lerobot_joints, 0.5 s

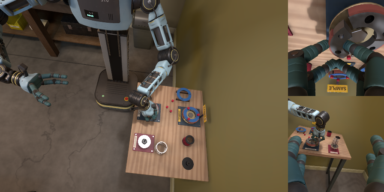R joints 75 59 -89 91 -3 49 151, 532 -102 307, 15 99 -7, 95 -12 29, 112, tips 19 -66 131, 19 66 131, -19 66 131, -19 -66 131. L joints 37 34 -41 85 24 -109 30, 500 336 65, -2 44 -90, -100 -9 -2, 17, tips 19 16 130, 19 -17 130, -19 -5 126, -19 5 126. Torso joints 763. Base. Camera 803 239 906, -44 4 -90, -10 99 9
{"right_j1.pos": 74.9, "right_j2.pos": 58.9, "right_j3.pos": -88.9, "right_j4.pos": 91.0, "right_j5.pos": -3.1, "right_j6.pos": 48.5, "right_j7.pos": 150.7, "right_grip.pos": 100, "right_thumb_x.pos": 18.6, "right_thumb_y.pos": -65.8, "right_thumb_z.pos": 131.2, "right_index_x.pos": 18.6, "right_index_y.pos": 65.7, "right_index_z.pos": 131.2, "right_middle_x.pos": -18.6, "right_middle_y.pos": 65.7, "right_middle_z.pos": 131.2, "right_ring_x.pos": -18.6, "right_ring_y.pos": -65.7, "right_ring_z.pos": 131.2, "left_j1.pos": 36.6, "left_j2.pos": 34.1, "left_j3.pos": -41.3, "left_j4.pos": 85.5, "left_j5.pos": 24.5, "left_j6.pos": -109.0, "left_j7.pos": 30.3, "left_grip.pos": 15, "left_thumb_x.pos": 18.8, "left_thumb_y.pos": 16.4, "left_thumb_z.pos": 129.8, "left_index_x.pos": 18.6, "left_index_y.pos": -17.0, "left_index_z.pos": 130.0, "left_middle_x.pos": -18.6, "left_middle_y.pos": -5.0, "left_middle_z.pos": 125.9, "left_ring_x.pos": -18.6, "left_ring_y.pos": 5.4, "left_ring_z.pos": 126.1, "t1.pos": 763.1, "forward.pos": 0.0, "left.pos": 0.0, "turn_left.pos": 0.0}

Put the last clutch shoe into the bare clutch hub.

{"right_j1.pos": 74.9, "right_j2.pos": 59.0, "right_j3.pos": -88.9, "right_j4.pos": 91.0, "right_j5.pos": -3.1, "right_j6.pos": 48.6, "right_j7.pos": 150.6, "right_grip.pos": 100, "right_thumb_x.pos": 18.6, "right_thumb_y.pos": -65.8, "right_thumb_z.pos": 131.2, "right_index_x.pos": 18.6, "right_index_y.pos": 65.7, "right_index_z.pos": 131.2, "right_middle_x.pos": -18.6, "right_middle_y.pos": 65.7, "right_middle_z.pos": 131.2, "right_ring_x.pos": -18.6, "right_ring_y.pos": -65.7, "right_ring_z.pos": 131.2, "left_j1.pos": 35.9, "left_j2.pos": 33.6, "left_j3.pos": -41.7, "left_j4.pos": 84.1, "left_j5.pos": 23.8, "left_j6.pos": -107.3, "left_j7.pos": 30.6, "left_grip.pos": 2, "left_thumb_x.pos": 18.7, "left_thumb_y.pos": -2.5, "left_thumb_z.pos": 120.7, "left_index_x.pos": 18.6, "left_index_y.pos": 13.7, "left_index_z.pos": 111.6, "left_middle_x.pos": -18.6, "left_middle_y.pos": 11.8, "left_middle_z.pos": 114.7, "left_ring_x.pos": -18.6, "left_ring_y.pos": -12.0, "left_ring_z.pos": 114.8, "t1.pos": 763.1, "forward.pos": 0.0, "left.pos": 0.1, "turn_left.pos": 0.0}
